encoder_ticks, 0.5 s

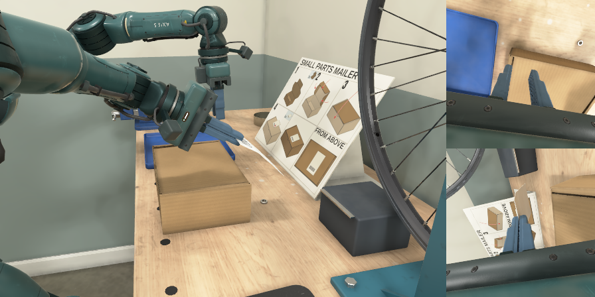R joints 122 30 -117 109 -132 64 6, 591 -106 171, 87 0 -49, -49 1 -87, 0. L joints 116 7 -116 45 -59 90 33, 607 99 165, 7 0 -100, -1 -100 0, 28. Torso joints 323. Base. Camera 431 -673 373, 22 91 -36, 97 -24 0
3433,2389,713,3293,550,2776,2120,0,3365,2129,729,2565,1378,3069,2421,28,323,0,0,2048

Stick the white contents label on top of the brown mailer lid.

3453,2235,785,3384,609,2954,2277,0,3364,2128,728,2566,1378,3067,2421,28,324,0,0,2048
